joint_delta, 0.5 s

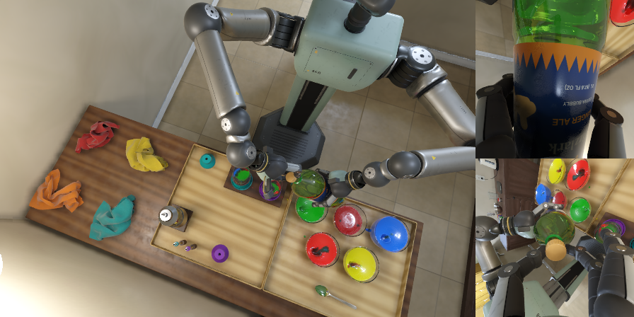R joints 135 32 -130 92 -19 58 -107, 563 -37 431, -12 67 -73, 34 -66 -67, 23, tips 0 -19 144, 23 78 145, 0 21 146, -23 78 145. L joints 96 48 -81 115 -66 5 -3, 548 78 288, 26 -49 -83, 94 31 11, 81, tips 0 50 148, 23 -50 147, 0 -49 147, -23 -47 147. Torso joints 810. Base. Camera 769 -135 1232, -25 -10 -96, -33 94 -1

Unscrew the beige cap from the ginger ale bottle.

R517518492492487527503485t500536478i500500500m500447461r500500500 L509496502499489506506485t500468498i500522498m500523498r500523498 B500500500
